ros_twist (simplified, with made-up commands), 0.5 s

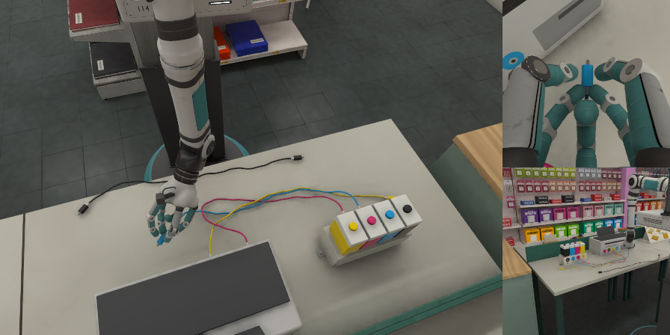R 586 -84 85, 59 -45 -67, -78 -15 -60, 24, tips 0 -29 147, 27 -8 147, 7 7 146, 12 -17 93, -7 -4 146. Camera 920 45 897, -51 13 -85, 19 98 4

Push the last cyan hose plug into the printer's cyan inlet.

twist: {linear: {x: 0.042, y: 0.049, z: 0.002}, angular: {x: 0.00, y: 0.01, z: 0.74}}
gripper: {position: 0.009}
thumb: {thumb_x: 0.000, thumb_y: 0.000, thumb_z: 0.000}
index: {index_x: 0.000, index_y: 0.000, index_z: 0.000}
middle: {middle_x: 0.000, middle_y: 0.000, middle_z: 0.000}
ring: {ring_x: 0.000, ring_y: 0.000, ring_z: 0.000}
little: {little_x: 0.000, little_y: 0.000, little_z: 0.000}
